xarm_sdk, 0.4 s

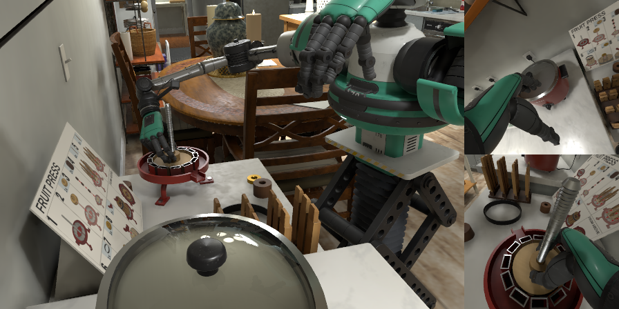R 441 -374 107, -34 25 -91, 57 82 1, 39, tips 16 18 124, 24 71 125, 7 73 125, -10 43 56, -22 42 51. L 407 252 454, 0 0 -100, -100 0 0, 96, tips 15 12 123, 21 -106 124, 4 -106 125, -13 -107 122, -28 -104 102. Base. Camera 790 652 591, -43 -80 -42, -87 49 -3
right.set_servo_cartesian([440.5, -373.9, 107.4, 179.1, -25.1, 145.8])
right.set_gripper_position(342)
right.move_thumb(16.2, 18.4, 124.2)
right.move_index(24.1, 71.1, 125.2)
right.move_middle(6.9, 73.1, 124.6)
right.move_ring(-10.2, 42.7, 56.0)
right.move_little(-22.0, 42.0, 50.8)
left.set_servo_cartesian([407.0, 251.7, 454.3, 179.9, 0.0, -90.0])
left.set_gripper_position(850)
left.move_thumb(15.1, 12.0, 123.1)
left.move_index(21.1, -105.7, 124.2)
left.move_middle(4.0, -106.2, 125.3)
left.move_ring(-12.5, -106.9, 121.5)
left.move_little(-28.1, -104.4, 102.2)
base.move(0.0, 0.0, 0.0)

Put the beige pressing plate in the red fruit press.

right.set_servo_cartesian([448.4, -379.6, 128.6, 179.2, -25.1, 145.8])
right.set_gripper_position(443)
right.move_thumb(15.6, 15.6, 124.2)
right.move_index(24.1, 77.7, 125.3)
right.move_middle(6.0, 78.0, 124.7)
right.move_ring(-10.2, 40.4, 62.2)
right.move_little(-21.1, 39.7, 56.0)
left.set_servo_cartesian([407.0, 251.7, 454.2, 180.0, 0.0, -90.0])
base.move(0.1, -0.1, 0.0)
